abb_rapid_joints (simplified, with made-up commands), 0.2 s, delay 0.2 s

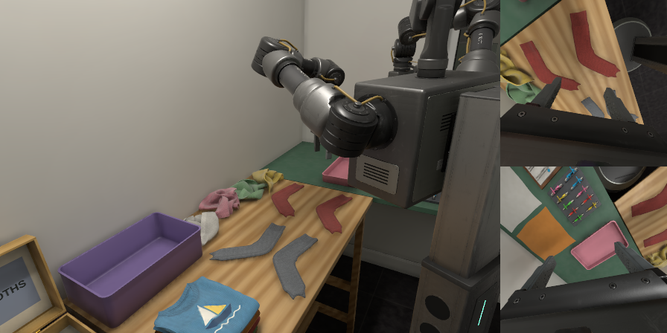R joints -21 134 22 110 -69 35 134, 433 -462 382, 0 0 -100, 0 100 0, 110. L joints 112 -4 -103 104 -70 17 -88, 426 -26 249, 1 0 -100, -96 28 -1, 80. Torso joints 758. Base. Camera -406 811 662, 79 -49 -37, -54 -84 -4
T_ROB_R: MoveAbsJ [-21.3,133.6,22.4,110.0,-68.9,35.2,133.8], v10, fine, tool0;
T_ROB_R: g_MoveTo 110.0;
T_ROB_L: MoveAbsJ [111.9,-3.7,-103.4,104.3,-70.3,17.2,-88.0], v10, fine, tool0;
T_ROB_L: g_MoveTo 80.0;
Set_torso [758.4];
Set_base [0.0,0.0,0.0];

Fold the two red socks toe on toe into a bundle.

T_ROB_R: MoveAbsJ [-21.4,133.6,22.4,109.9,-68.9,35.3,133.7], v10, fine, tool0;
T_ROB_L: MoveAbsJ [110.4,-2.2,-103.7,109.0,-69.6,14.4,-68.5], v100, fine, tool0;
T_ROB_L: g_MoveTo 77.0;
